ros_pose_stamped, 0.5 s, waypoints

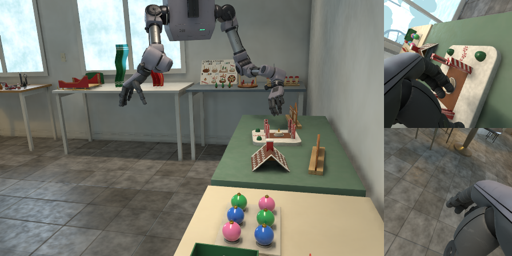R 571 -423 1040, 17 -1 -99, -57 -82 -9, 96, tips 15 -12 123, 26 105 124, 5 106 125, -16 106 122, -40 102 103. L 508 333 908, 29 17 -94, -63 78 -5, 46, tips 15 -16 124, 23 -78 125, 5 -77 125, -11 -40 66, -27 -38 59. Base. Camera 2006 -517 1299, -94 23 -26, 26 97 -5
right_pose: {position: {x: 0.5712, y: -0.4229, z: 1.0401}, orientation: {x: -0.949, y: 0.303, z: -0.083, w: 0.019}}
right_gripper: {position: 0.0960}
right_thumb: {thumb_x: 0.0150, thumb_y: -0.0121, thumb_z: 0.1231}
right_index: {index_x: 0.0259, index_y: 0.1054, index_z: 0.1244}
right_middle: {middle_x: 0.0050, middle_y: 0.1063, middle_z: 0.1253}
right_ring: {ring_x: -0.0161, ring_y: 0.1062, ring_z: 0.1217}
right_little: {little_x: -0.0397, little_y: 0.1020, little_z: 0.1032}
left_pose: {position: {x: 0.5075, y: 0.3333, z: 0.9079}, orientation: {x: -0.332, y: 0.928, z: 0.032, w: 0.168}}
left_gripper: {position: 0.0465}
left_thumb: {thumb_x: 0.0150, thumb_y: -0.0160, thumb_z: 0.1242}
left_index: {index_x: 0.0233, index_y: -0.0776, index_z: 0.1255}
left_middle: {middle_x: 0.0050, middle_y: -0.0774, middle_z: 0.1251}
left_ring: {ring_x: -0.0113, ring_y: -0.0405, ring_z: 0.0657}
left_little: {little_x: -0.0271, little_y: -0.0376, little_z: 0.0592}
base: {forward: 0.0000, left: 0.0000, turn_left: 0.000}

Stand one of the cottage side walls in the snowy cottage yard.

right_pose: {position: {x: 0.5712, y: -0.4228, z: 1.0401}, orientation: {x: -0.949, y: 0.303, z: -0.084, w: 0.019}}
left_pose: {position: {x: 0.3994, y: 0.4130, z: 0.9189}, orientation: {x: -0.064, y: 0.985, z: -0.026, w: 0.161}}
left_gripper: {position: 0.0471}
left_thumb: {thumb_x: 0.0154, thumb_y: -0.0153, thumb_z: 0.1245}
left_index: {index_x: 0.0234, index_y: -0.0777, index_z: 0.1255}
left_middle: {middle_x: 0.0050, middle_y: -0.0779, middle_z: 0.1250}
left_ring: {ring_x: -0.0116, ring_y: -0.0409, ring_z: 0.0655}
left_little: {little_x: -0.0274, little_y: -0.0377, little_z: 0.0590}
base: {forward: 0.0002, left: -0.0006, turn_left: 0.001}
